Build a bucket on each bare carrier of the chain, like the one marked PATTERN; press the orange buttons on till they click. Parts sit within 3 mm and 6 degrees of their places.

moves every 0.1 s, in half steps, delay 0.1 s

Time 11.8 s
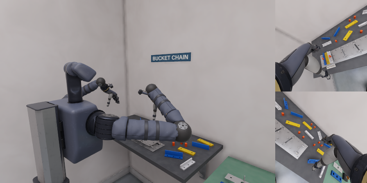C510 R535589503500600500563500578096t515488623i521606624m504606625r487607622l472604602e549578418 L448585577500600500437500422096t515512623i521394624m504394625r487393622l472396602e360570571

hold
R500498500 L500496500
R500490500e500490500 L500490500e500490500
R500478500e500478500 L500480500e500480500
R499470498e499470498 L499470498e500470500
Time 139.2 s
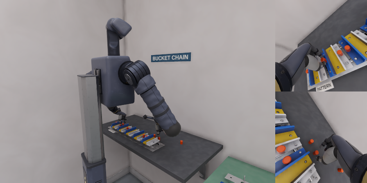C510 R541642547501600502532498595017t515524624i516569625m506543574r490541566l479539560e544584443 L464637596502600501426502433005t516467624i517440626m507455562r490458556l478458551e394531603

hold
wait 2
L498498497
hold
hold
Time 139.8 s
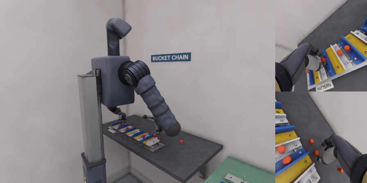C510 R541642547501600502532498595017t515524624i516569625m506543574r490541566l479539560e544584443 L464637595502600501426502433005t516467624i517440626m507455562r490458556l478458551e394531603

hold
R500504500501500502500 L500504500501500502500
R500512500 L497506499
R500522500 L497508499
R498530501 L499512498
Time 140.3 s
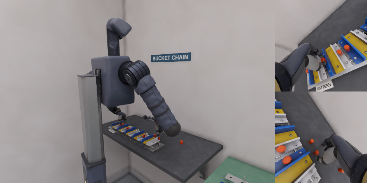C510 R541643547501600502532498595017t515524624i516569625m506543574r490541566l479539560e544584443 L464637595501600502425502433005t516467624i517440626m507455562r490458556l478458551e394532602

R500524500 L500512500
R500514500 L500510500
R502508499 L500508500
hold
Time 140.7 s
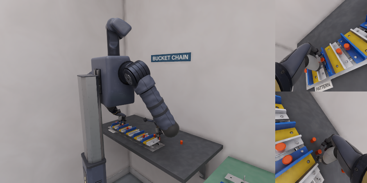C510 R541648547501600502532498595017t515524624i516569625m506543574r490541566l479539560e542585444 L464640595501600502426502433005t516467624i517440626m507455562r490458556l478458551e393534601

R500500500 L499502498
hold
hold
hold
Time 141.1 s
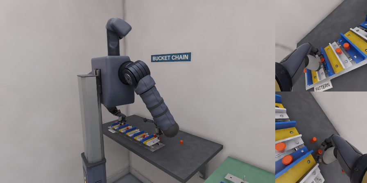C510 R541648547501600502532498595017t515524624i516569625m506543574r490541566l479539560e542585444 L464640595501600502426502433005t516467624i517440626m507455562r490458556l478458551e393535601

R502500499t500504500i499495500 L500498500t502492498i501508498
R502502499502498499500 Lt499500500i500501500
Rt500504500i500495500 L502494499t500502500i500499500
R499500498t500504500i501494500 L501488497t500503500i500498500
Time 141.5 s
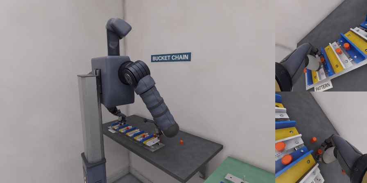C510 R541648547501600503531497595012t515527624i515566626m506543574r490541566l479539560e542585444 L464640595501600502426502433007t516468625i516439626m507455562r490458556l478458551e393535601

Rt500504500i501494500 L500486500t500503500i500496500
Rt500504500i500494500 L502484503t500507500i500492500m500500502r500501502l500501501
Rt500504500i500494500 L508484509t499505500i499493499m500501506r501503503l501502505
Rt501504499i501494498m500500499r500500499 L514486515502500499500i499496499r500502506l500502503
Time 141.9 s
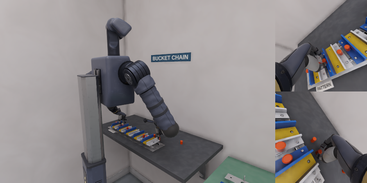C510 R541648547501600503531497595007t515530625i515561626m506543574r490541566l479539560e542585444 L464637596501600502426502433015t516473625i516433626m507455563r490458557l478458551e394532602

Rt501510497i502489496m500500497r500500497l500500498 L518492517m499500506r500501504l501502505
Rt502516494i503485493l501500497 L518498517m499500506r500500503l500500503
Ri502486495m500500497r500500497 L512502511m500500502r500500502
Rt501517495i502485495m500500497r500500497l501501497 L504506507m500500502r500500502l500500502
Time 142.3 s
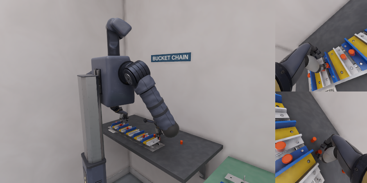C510 R541648547501600503531497595005t515531624i516559625m506544572r490540564l479539557e542585444 L468635599502600502426503433017t515475624i516430625m506456571r490460562l478460557e395531603

Rm500500497 L499514503m500500502r500500502
Ri503484494m500500497r500500497l500500498 L496518500m500500502r500500502
Rm500500497r500500497l500500498 L493526500r500500502l501500501
L491532501m500501501
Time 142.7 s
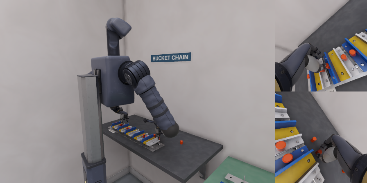C510 R541648547501600503531497595005t515532624i516559626m506544568r490540561l479540555e542585444 L468637600502600502425503433015t515474624i516430625m506456573r490460565l478461558e395533603

Rt502516495m500500497r500501497l500501498 L492532505t500503501
L493530507t501504502
Rm500500497r500501498l500501498 L497516507t501505502
L500504504t501506502
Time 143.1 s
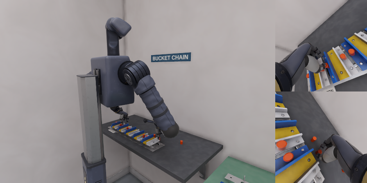C510 R541648546501600503531497595005t515531624i516559626m506544565r490541558l478540552e542585444 L468637599501600501425502434014t515472623i516430625m506457574r490460566l479460559e395533603

L502500503t501506502
Rm500501499r500501499l500501499 L500496500
Lt500504501
L501498497t500501500
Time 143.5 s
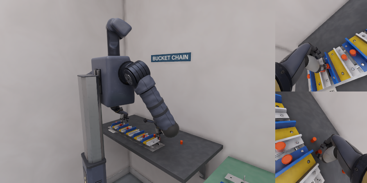C510 R541648547501600503531497595005t515531624i516559625m506545563r490542556l478541551e542586444 L468636600501600502425502433019t516478625i516430625m506457574r490460566l479460559e395532603

Lt499498499
hold
L501498502t499497499
R500492500 L502492499
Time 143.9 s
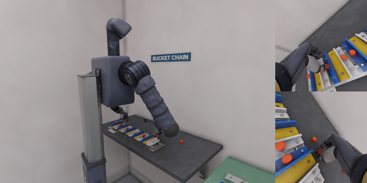C510 R541648547501600503531497595005t515532624i516559625m506545563r490542556l478542551e542585444 L468636600502600502426503433018t515477624i516430625m506457574r490460566l479460559e395532603

R498478497500502500500 L504486495500504500500t500499500
R494456487500508500500e508496486 L519484488500516500500
R486438474500516500500 L537484476500530500500
R473438451498530501500 L562490460500550500500
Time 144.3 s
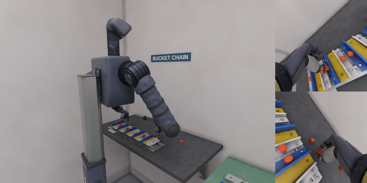C510 R540641545501600503535497594005t515532624i516559625m506545563r490542556l478542551e543585442 L471633598502600502420503440017t515476624i516430625m506457574r490460566l479460559e396530604

R463450431498544501500 L583496447498568501500
R464470433500544500500t503516495r499501499 L584498446499568498500
R470490441500538500500 L578498451499562498500
R473500451498534501500 L575500454500560500500
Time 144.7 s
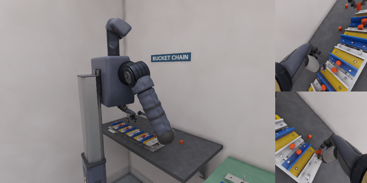C510 R533632532501600503561497579005t515531624i516559625m506545563r490543556l478542551e534589432 L488632587503600501402503483017t515475624i516430625m506457574r490460566l479460559e399538605

R480506465498524501500e469510482 L575500457500560500500
R486508478499516498500 L572500457499558498500
R491510482499510498500 L572498457499558498500
R492512488498506501500 L577498453500564500500
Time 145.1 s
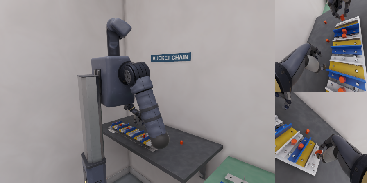C510 R529633525502600502573497569005t515531624i516559625m506545563r489543556l478542551e526591427 L502633578503600500402503522017t515475624i516430625m506457574r490460566l479460559e413544609

R498516497 L585498448500568500500
R500516500 L590498447500570500500
R500512500 L592498446500572500500
R500506500 L579502449500566500500
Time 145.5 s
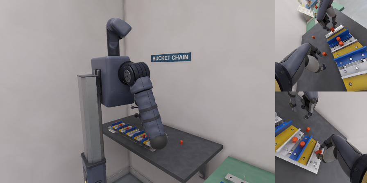C510 R528636523501600501575498567005t515531624i516559625m506545563r489543556l478542551e524592426 L523633566502600499430502571017t515475624i516430625m506457574r490460566l479460559e438549613

L555514463500546500500
R499500498 L531526478499526498500
L511536491499512498500
L499536498
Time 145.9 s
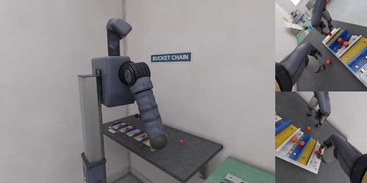C510 R529637523501600501575498567005t515531624i516559625m506545563r489543556l478542551e524592426 L534637559502600497455503589017t515475624i516430625m506457574r490460566l479460559e457555609

L498524501
L503512501
hold
hold
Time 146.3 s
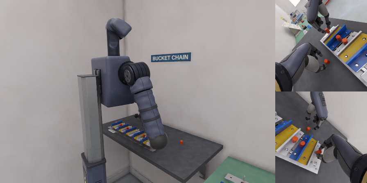C510 R528637523501600501575498567005t515531624i516559625m506545563r489543556l478542551e524592426 L534641559502600497455503589017t515475624i516430625m506457574r490460566l479460559e458558606

hold
hold
hold
R499504503502500499500 L497504499
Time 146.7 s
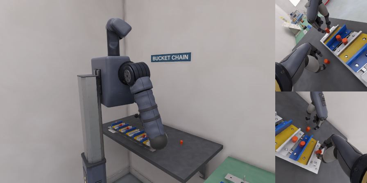C510 R528637523501600501575498567005t515531624i516559625m506545563r489543556l478542551e524592426 L534641559502600497455503589017t515475624i516430625m506457574r490460566l479460559e458558606

R499506503 L499512498501500502500
R498508501 L499524498
R500510500 L500530500
R500512500 L500526500
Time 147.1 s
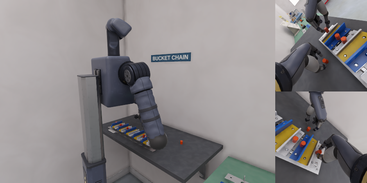C510 R528638524502600502575497567005t515531624i516559625m506545563r489543556l478542551e524592426 L533644559501600498455502589017t515475624i516430625m506457574r490460566l479460559e459560605

R500510500 L500516500500498500500
R500506500
R500504500
L500500500
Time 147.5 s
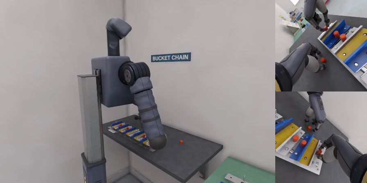C510 R528640524502600502575497567005t515531624i516559625m506545563r489543556l478542551e523592426 L533648559501600498454502589017t515475624i516430625m506457574r490460566l479460559e459562604

hold
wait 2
Rt502508498i501493498 L499500498t500495500i499504500
R500498500t500501500i500499500 L499502498502502499500
R500494500t500498500i500501500 L500502500
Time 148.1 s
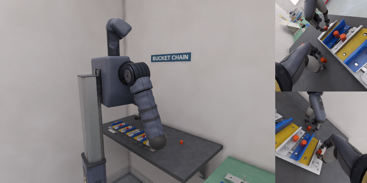C510 R528640524502600502575497567006t515531624i516559626m506545563r489543556l478542551e523592426 L533648559501600498454502589016t515475624i515431625m506457574r490460566l479460559e459562604

R500490500t500497500i500502500 Lt500496500i500505500
R501486502t500496500i500503500 Lt500496500
R504484502t500493500i499509500m500500502r500499502l500499501 Li501505500
R509484506t500496500m500501504r500498506l501497503 Lt500496500i501505500
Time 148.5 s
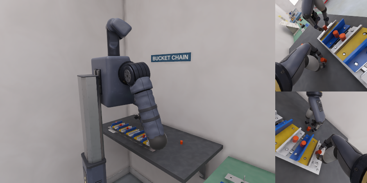C510 R528638524502600502575497567010t515528624i516561626m506545563r489543556l478542551e523592426 L533648559501600499455502589007t515469624i515436625m506457574r490460566l479460559e459562604

R515486509m500500505r500499504l500499504 Lt500498499i500502499
R519492511m500497506r501497504l501499503 Lt501492498i501507498m500499499r500500499l500500499
R519498511m500497505r500499505l501500506e515496512 Lt502486495i502513495m500500497r500500497l500500497
R513502509m500499505l501499505e513496509 Lt501485495i502515495
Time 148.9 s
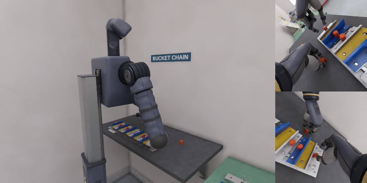C510 R531635526502600502575497567018t515524624i515569626m506544568r490541560l478540554e525592428 L533648559501600499455502589005t515468624i515438625m506457574r490460565l479460559e459562604

R505506504 Lt501485495i502515495m500500497r500500497
R502514499r500500502 Lm500500497r500500497l501499498
R500520496m500501502r500500501l500500501 Lm500500497l501499498
R499528491 Lm500500497r500500497l501499498
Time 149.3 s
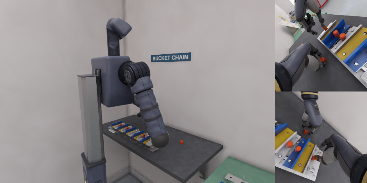C510 R533636527502600502574497567017t515524624i515570626m506543573r490540565l479539559e527591429 L533648559501600499455502589004t515466624i515439625m506456570r490460562l479460556e459562603

R501532490 Lm500500497r500499497l500500498
R502534489t500499501
R503532493 Lm500500497r500499498l500500498
R504518500t500496502
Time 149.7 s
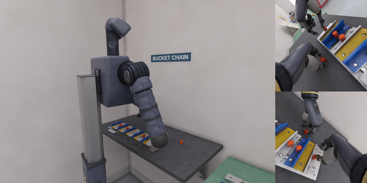C510 R532637526501600503574497567015t515527623i515570626m507544574r490540566l478539560e527591428 L533648559502600499455502589004t515466624i515439625m506456567r490460558l479459553e459562603

R505506504
R504500502t500496502 Lm500499498r500499499l500499499
R502498499t500497501
hold
